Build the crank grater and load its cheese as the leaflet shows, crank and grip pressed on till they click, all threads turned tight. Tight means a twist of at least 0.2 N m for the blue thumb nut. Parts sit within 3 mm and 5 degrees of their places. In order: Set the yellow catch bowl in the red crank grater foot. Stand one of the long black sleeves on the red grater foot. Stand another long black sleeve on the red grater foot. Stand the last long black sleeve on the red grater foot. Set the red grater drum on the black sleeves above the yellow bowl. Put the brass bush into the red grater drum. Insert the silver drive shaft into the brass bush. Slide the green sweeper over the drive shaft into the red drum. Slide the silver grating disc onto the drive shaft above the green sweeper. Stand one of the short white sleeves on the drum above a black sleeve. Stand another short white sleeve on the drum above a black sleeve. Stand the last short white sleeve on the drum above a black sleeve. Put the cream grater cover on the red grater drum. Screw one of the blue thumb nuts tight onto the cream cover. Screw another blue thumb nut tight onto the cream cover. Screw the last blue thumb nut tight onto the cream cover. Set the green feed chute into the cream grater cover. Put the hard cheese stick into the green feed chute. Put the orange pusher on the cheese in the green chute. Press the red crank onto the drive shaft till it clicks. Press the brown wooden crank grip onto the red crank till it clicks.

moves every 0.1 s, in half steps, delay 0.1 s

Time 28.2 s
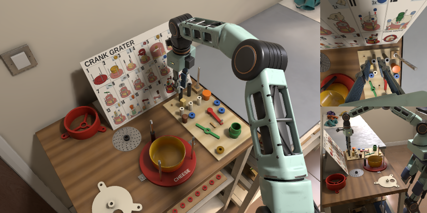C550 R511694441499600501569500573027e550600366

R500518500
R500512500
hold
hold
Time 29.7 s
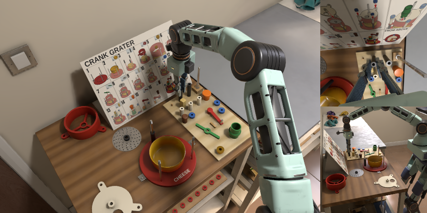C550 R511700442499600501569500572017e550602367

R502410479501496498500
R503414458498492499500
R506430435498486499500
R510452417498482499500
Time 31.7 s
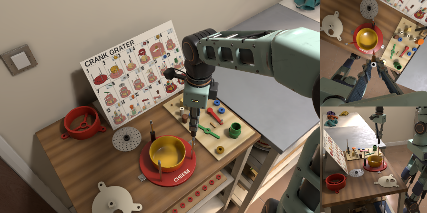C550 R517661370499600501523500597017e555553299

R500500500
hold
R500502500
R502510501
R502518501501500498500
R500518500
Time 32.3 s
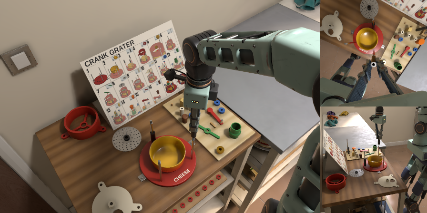C550 R518662370499600500523500597017e555554300

R500512500
R500508500
R500506500
R500504500
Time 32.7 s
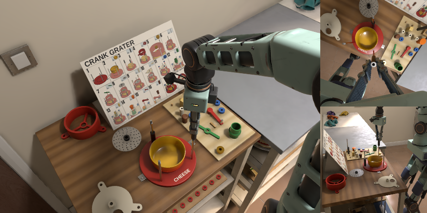C550 R518665370500600501523499597017e556554302

hold
hold
R500528500
R500556500
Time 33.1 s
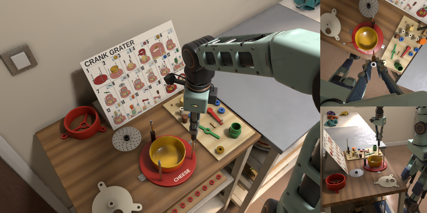C550 R518666371500600501523499597017e556554302

R500570500
R501580498
R500576500e517518562
R500570500
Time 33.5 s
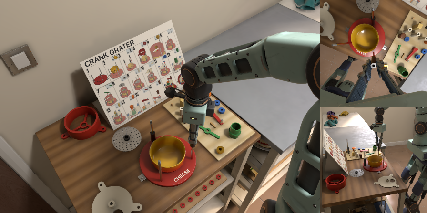C550 R517681371500600500523500597017e559556313

R500568500
R498564499
R500550500
R500536500
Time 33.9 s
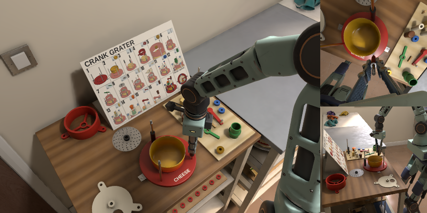C550 R517695371500600501523500597016e560561326

R500522500
R500514500
hold
hold
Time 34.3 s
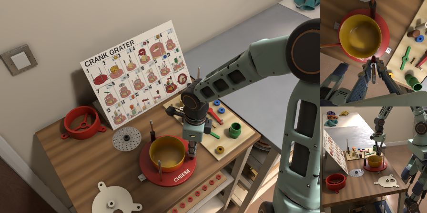C550 R517700371499600501523499597016e559563330

hold
R500500500500500500511
hold
hold
hold
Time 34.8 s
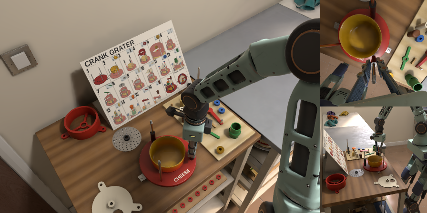C550 R517700371499600501523499597026e559563330

hold
hold
R500464500
R500428500
R500406500
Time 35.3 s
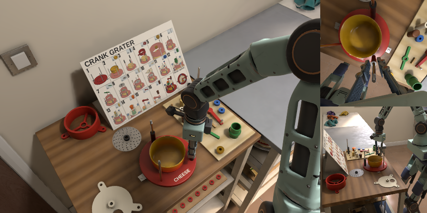C550 R517697371499600501523499597027e560562328

R499402506
R500412530498506499500
R502434555498512499500
R504474582498516499500
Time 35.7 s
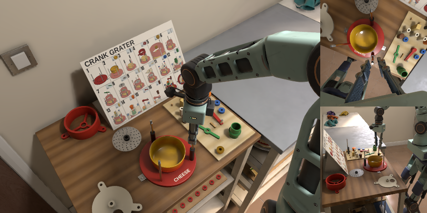C550 R517677373500600501524499597027e559557314

R505506598500518500500e521536588
R503526604500520500500
R504528602502520501500
R504528602502520501500
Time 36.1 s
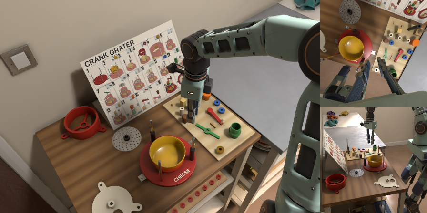C550 R518675390500600500535500594027e563563330

R505530605502520501500
R504530602503520499500
R504528602503520499500
R503528604503520499500
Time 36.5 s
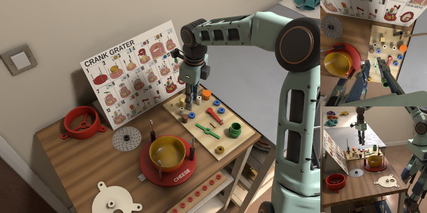C550 R519682415500600500550500586027e562575347

R504528602502520501500
R501526598504518502500
R501524592504518500500
R502520571503514499500
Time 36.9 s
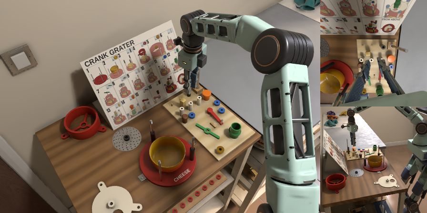C550 R520687436499600500563501578027e557591361

R501514548502508501500
R501506529502504501500
R500502515
R499502506503502499500
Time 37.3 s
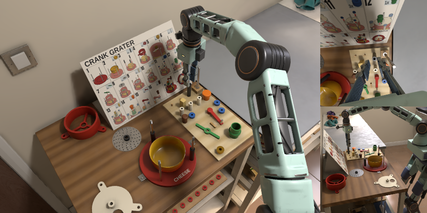C550 R520691448499600500568500573027e553603368

R499500502
hold
hold
R500520500
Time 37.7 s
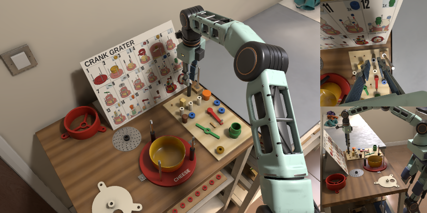C550 R520691449500600501569499572027e552603368

R500540500
R500540500
R500528500
R500518500
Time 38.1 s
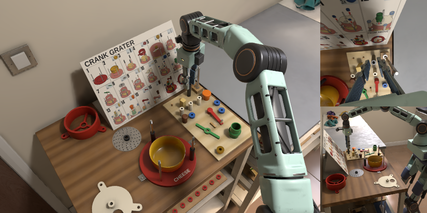C550 R520696449500600501569499572027e552605369

R500510500
R500504500
hold
hold
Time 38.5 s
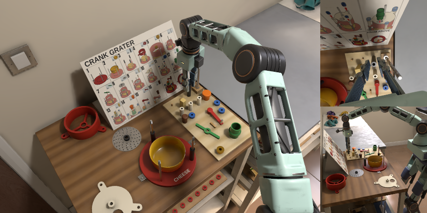C550 R520700449500600501569499572027e552606369

R500500500500500500485
hold
hold
hold
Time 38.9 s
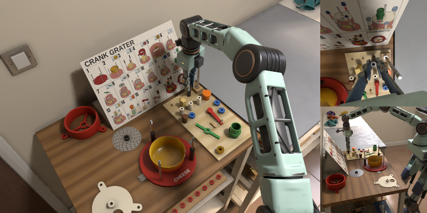C550 R520700449500600501569499572017e552606369

hold
R499500502500500500495
hold
R500500500
hold
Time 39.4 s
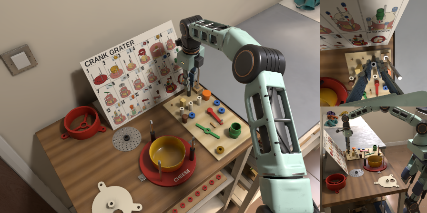C550 R520700449500600501569499572017e552606370

R500494500
R500462500e507488494
R498428495
R494412473500506500500
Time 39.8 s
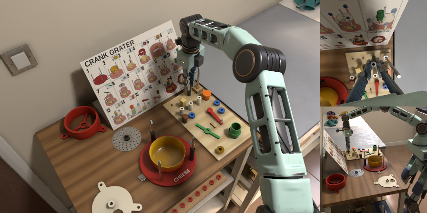C550 R520697449500600501569499572017e553605369

R485418450500512500500
R478438425498518499500
R473460407497524501500
R470474398497526501500
